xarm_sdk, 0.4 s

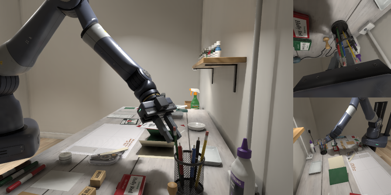R 488 -394 144, 5 -72 -69, 100 0 7, 22. Camera 157 -759 323, 55 83 -14, 83 -55 0
arm.set_servo_cartesian([488.1, -393.8, 144.0, 173.8, 46.3, 85.8])
arm.set_gripper_position(169)

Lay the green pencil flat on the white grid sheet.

arm.set_servo_cartesian([487.4, -397.5, 142.2, 174.1, 46.2, 86.1])
